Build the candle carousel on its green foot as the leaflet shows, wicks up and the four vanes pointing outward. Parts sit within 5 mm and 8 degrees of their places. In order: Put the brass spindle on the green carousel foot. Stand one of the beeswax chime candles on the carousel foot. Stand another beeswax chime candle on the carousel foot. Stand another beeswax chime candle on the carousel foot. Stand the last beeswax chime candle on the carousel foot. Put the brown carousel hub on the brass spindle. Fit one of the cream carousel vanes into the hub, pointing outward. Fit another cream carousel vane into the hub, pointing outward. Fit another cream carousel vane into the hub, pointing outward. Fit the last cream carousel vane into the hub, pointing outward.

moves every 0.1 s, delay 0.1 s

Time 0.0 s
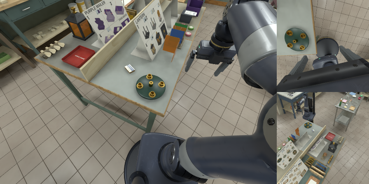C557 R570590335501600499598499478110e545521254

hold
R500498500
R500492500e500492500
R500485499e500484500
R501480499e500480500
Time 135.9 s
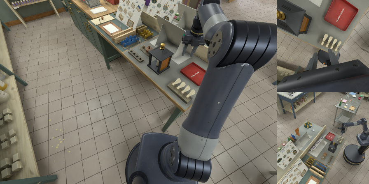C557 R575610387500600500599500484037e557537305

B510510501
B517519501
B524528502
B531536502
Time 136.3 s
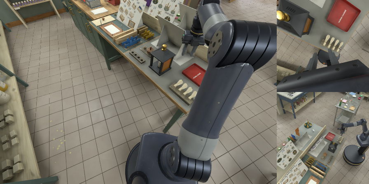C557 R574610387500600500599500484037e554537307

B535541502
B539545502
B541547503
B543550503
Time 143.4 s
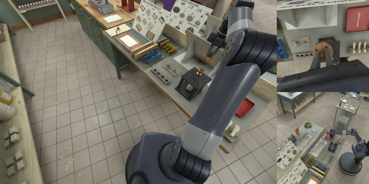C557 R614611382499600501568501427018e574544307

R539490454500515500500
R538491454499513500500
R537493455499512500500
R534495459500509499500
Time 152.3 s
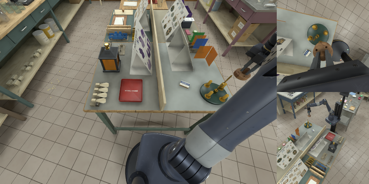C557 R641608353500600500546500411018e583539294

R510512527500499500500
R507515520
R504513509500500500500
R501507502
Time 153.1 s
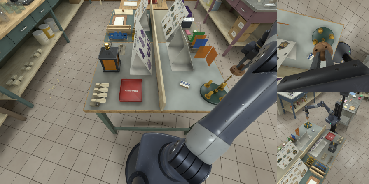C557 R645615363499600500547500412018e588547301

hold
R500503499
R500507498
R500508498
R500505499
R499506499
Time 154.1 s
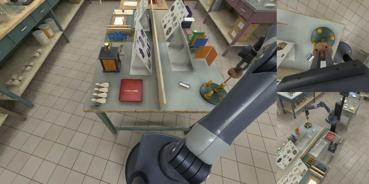C557 R645620363499600500547500412018e588547301

hold
R499508499
R500516499
R500514499
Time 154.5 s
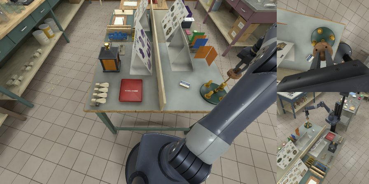C557 R645624363499600500547500412018e589548302

R500508499
hold
hold
R499501499500500500520
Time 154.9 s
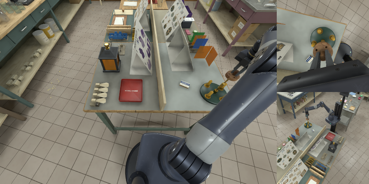C557 R645626363499600500547500412018e589548302

hold
hold
R500499499
hold
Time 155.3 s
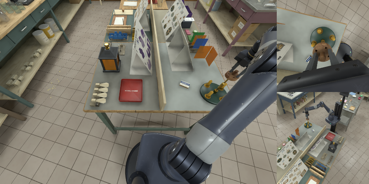C557 R645626363499600500547500412038e589548302

hold
hold
hold
R499498499
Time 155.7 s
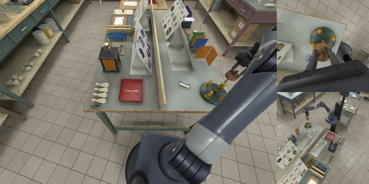C557 R645626363499600500547500412038e589548302

R499490499
R499481499
R499474499
R497473499500500500496
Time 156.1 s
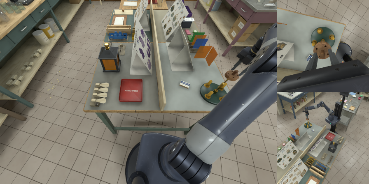C557 R645619363499600500547500412038e588547301

R482482499
R464491499500501500500
R449500499500502500500
R441505499500503500500
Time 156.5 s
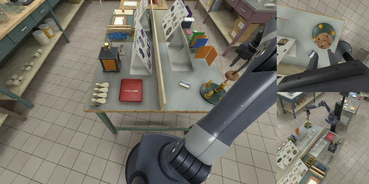C557 R631615363499600500546500411034e579540298

R440507498500503500500
R440508498500503500500
R440509499500504501500
R439509499500504501500
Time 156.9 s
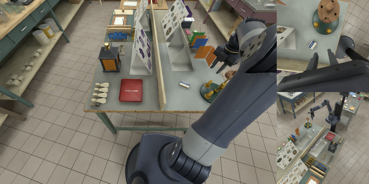C557 R605619363500600500541500409034e566532292

R439510499500504501500
R439510498500504501500
R441510499500505501500
R442510499500505500500
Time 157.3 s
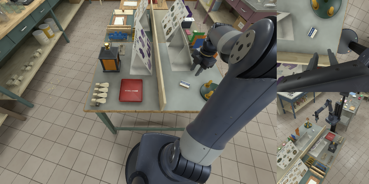C557 R578623363500600500535500406034e556529289

R442510499500504500500
R441510499500504501500
R440511499500505501500
R441511499500505501500
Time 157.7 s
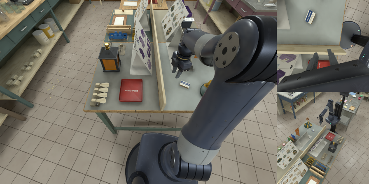C557 R551628364500600500528500404034e547528289

R441511499500505501500
R441511500500505501500
R441511500500505501500
R441511500500505501500
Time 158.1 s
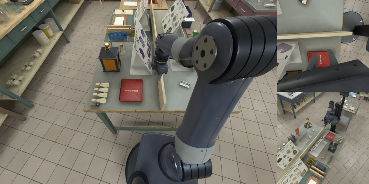C557 R525633364500600500521500402034e539530292

R441511500500505500500
R443512500500505500500
R441513499500505501500
R440513500500504501500
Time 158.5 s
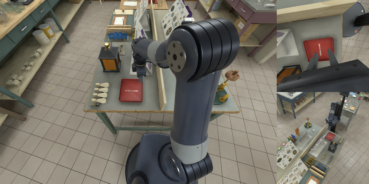C557 R499639364501600500513500401034e527534297

R441512500500504501500
R443513500500504501500
R442514500500504501500
R442515499500504501500
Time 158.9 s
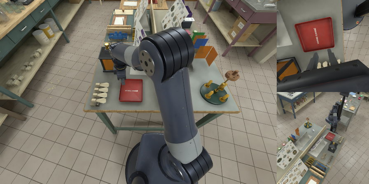C557 R472645364501600499507499400034e513543303

R442515499501503501500
R442516500501503500500
R442518500500503500500
R446520500500502501500
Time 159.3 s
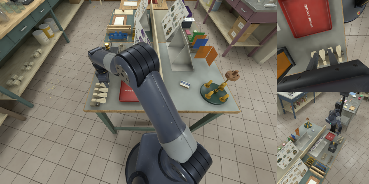C557 R447653364501600500502500400034e498556307

R452521500
R463521500
R477518500
R488515500
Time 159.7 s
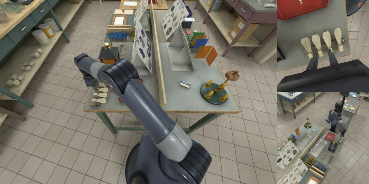C557 R430662364501600500501500400034e487571310

R496507500
R499502500
hold
hold
hold
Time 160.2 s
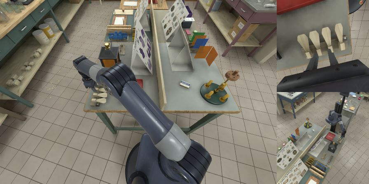C557 R428665364500600500501500400034e486573310

R502499499500501500500
R503499499
R502498500500500500500
hold
R501499499
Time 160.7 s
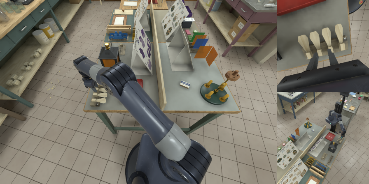C557 R429664364500600500500500400034e486572310

hold
R500500500
R497501507
R495504512500501501500
R497508509
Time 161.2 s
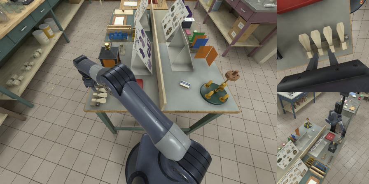C557 R427666367500600500500500400034e485576312

R500512502
R501515499
R501517499
R500514500
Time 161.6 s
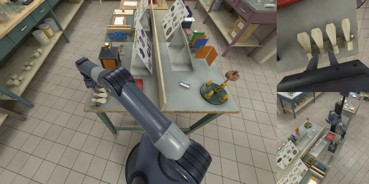C557 R427672368500600500499500400034e484580313

R500509500
R501505499
hold
hold
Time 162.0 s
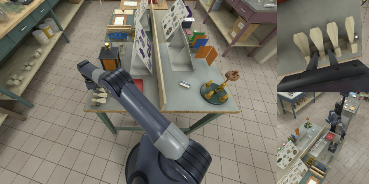C557 R427675368499600500499500400034e484582314

R501498499500500500466
hold
hold
hold
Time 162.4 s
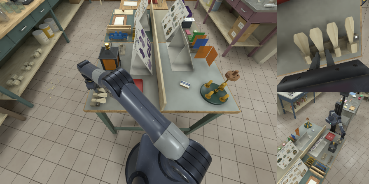C557 R427675368500600500499500400016e484582313

hold
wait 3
R501495499
R501490499
R501485499
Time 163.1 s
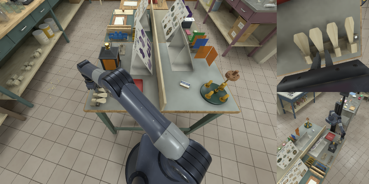C557 R427674368500600500499500400015e484581313

R501482499
R501478499
R504476499500501500500
R517477497500503500500
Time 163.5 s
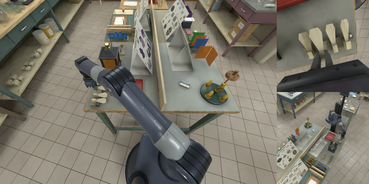C557 R427666368499600500499500400015e486576312

R534480495500506500500
R549480495500509500500
R556482493500510499500
R559483492500512499500
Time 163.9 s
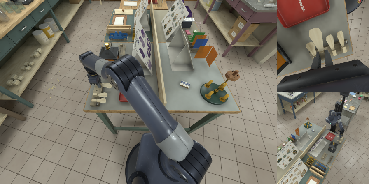C557 R443657366499600500489500401015e497558309

R561484492500514500500
R560485493499515500500
R561485493499516499500
R562485493500516499500
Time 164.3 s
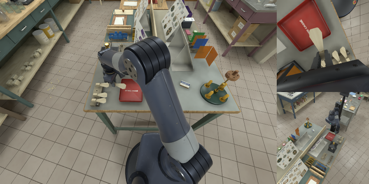C557 R469650363499600500468500405015e513543303

R562485493500517499500
R561486493500518499500
R561487493500519499500
R561486493500519500500
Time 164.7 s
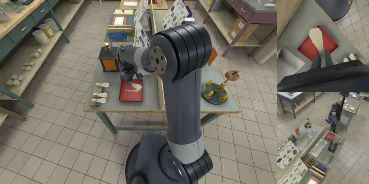C557 R496644360500600500444500417015e527534296

R561486493500519500500
R561487493499519499500
R560487493499519499500
R561487494500520499500
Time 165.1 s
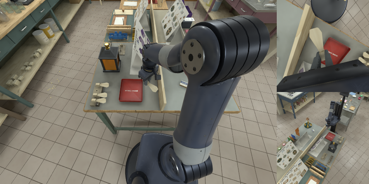C557 R523638357499600500422499437015e539528288

R561487494500520499500
R561486494500520499500
R561486493500519500500
R561487494500518500500
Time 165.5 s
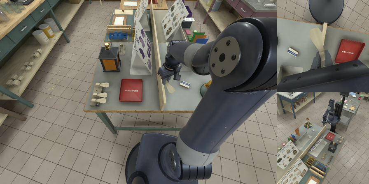C557 R549632354499600501407500463015e548526282

R562487494499518499500
R561486495499518499500
R560486495500517499500
R562487494500516499500
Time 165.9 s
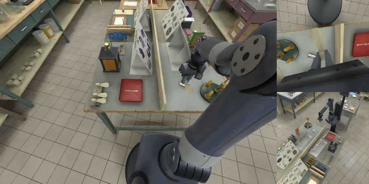C557 R576627351499600500400499490015e555525280

R562487494500515499500
R562486494500514499500
R562486494500513499500
R562486494499512500500
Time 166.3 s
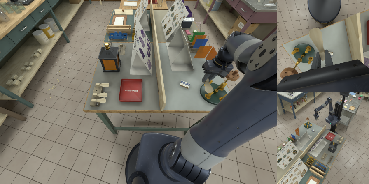C557 R603621347500600501401500513015e563527281

R560487495499510500500
R554489495500506499500
R543491495500503499500
R532492496500501499500
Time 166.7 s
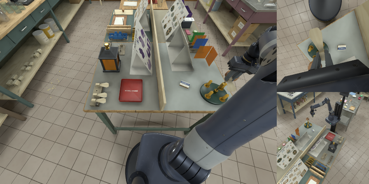C557 R627616345499600500403499525015e574531285

R521495498
R510497499
hold
hold
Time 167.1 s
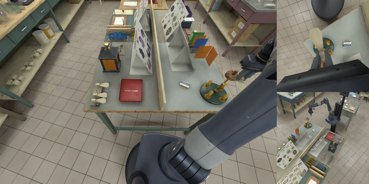C557 R635614344500600500403500526015e577533286

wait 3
R499500499
R498500499
hold
hold
